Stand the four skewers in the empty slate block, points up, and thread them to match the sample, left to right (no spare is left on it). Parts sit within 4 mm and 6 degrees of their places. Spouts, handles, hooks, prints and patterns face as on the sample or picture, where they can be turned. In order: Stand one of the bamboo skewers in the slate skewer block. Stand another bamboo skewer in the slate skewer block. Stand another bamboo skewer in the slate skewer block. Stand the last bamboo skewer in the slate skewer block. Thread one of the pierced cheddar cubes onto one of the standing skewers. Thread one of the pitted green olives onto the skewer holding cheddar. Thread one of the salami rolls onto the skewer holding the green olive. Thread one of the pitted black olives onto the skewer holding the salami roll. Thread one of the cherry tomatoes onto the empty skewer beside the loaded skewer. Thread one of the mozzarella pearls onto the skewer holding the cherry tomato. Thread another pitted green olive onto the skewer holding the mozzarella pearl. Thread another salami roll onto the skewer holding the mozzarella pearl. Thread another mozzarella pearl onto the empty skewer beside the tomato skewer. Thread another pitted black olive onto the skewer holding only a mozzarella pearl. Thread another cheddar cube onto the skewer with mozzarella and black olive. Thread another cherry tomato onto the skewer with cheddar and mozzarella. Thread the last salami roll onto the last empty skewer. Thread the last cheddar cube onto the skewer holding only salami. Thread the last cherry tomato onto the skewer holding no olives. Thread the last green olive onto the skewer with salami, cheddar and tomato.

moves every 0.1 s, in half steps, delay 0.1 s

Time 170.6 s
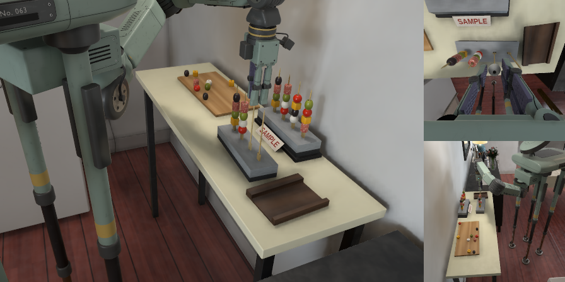C531 R528601471500600500534500406029e464556532

R494478498
R498488499
R498496499
hold
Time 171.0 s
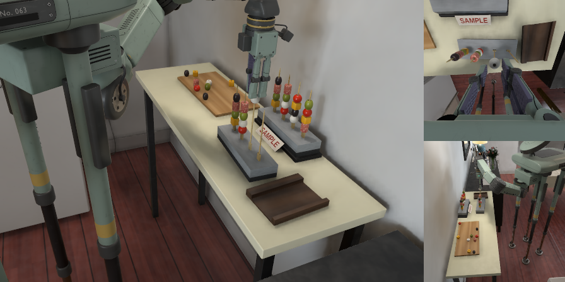C531 R527597471500600500534500406029e463555532

R500500500500500500479
hold
hold
hold
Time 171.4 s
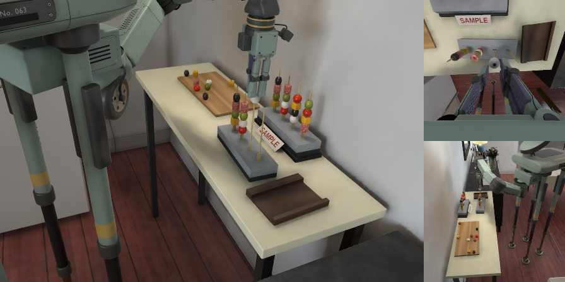C531 R527597471500600500534500406015e463555532

hold
hold
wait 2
R500506500
R501514498
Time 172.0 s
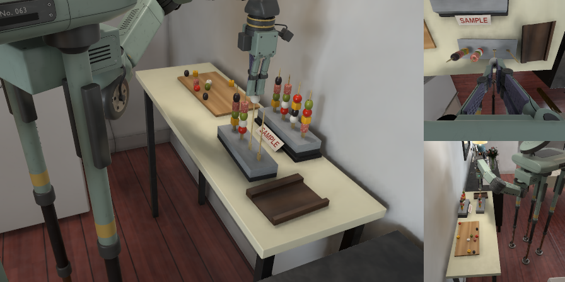C531 R527597471500600500534500406006e463555532

R501524498
R500532500
R499550502
R500568500
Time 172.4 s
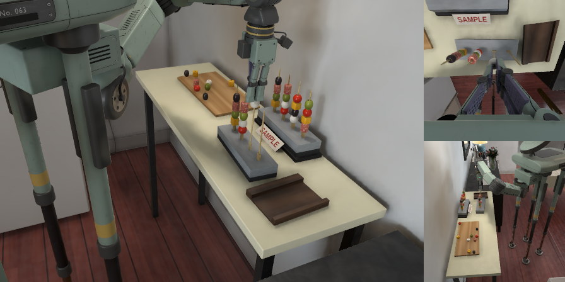C531 R527604471500600500534500406006e464557533

R500580500e506536517
R500584500
R500580500
R498568499
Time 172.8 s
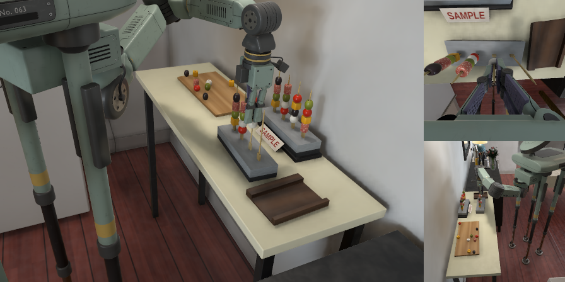C531 R527620471500600500534500406006e465564536

R498550499
R500532500
hold
hold
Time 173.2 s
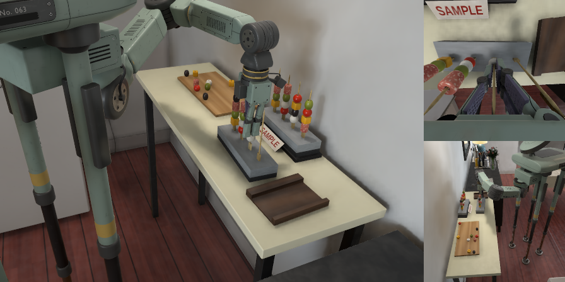C531 R527627471500600500534500406006e466567537

R500504500
hold
hold
R494490498500500500510
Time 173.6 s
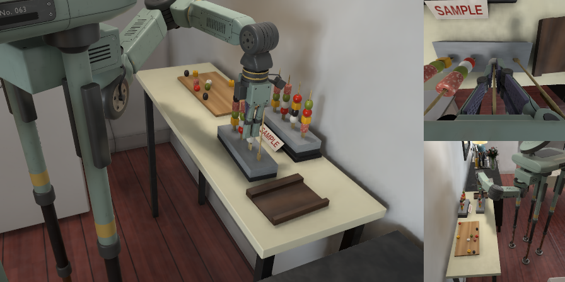C531 R527627471500600500534500406006e466567537

R482480496
R451478493
R423484500500500500519
R425494537e419516530
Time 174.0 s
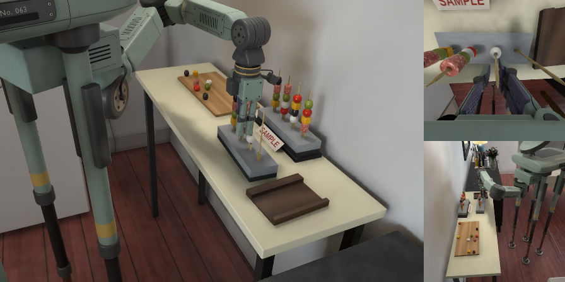C531 R517623470500600500534500406019e459565538

R439504574
R454508596
R461510603
R464510604
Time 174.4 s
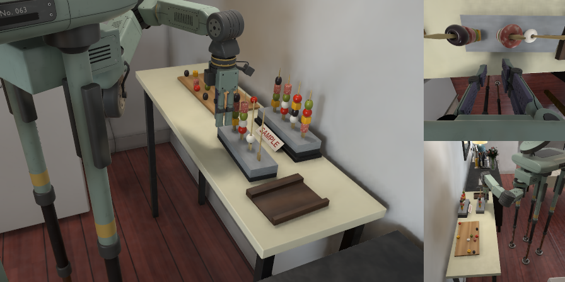C531 R506624488501600500534500406030e436573545

R469510608
R476510608
R481510610
R487508612e440502489
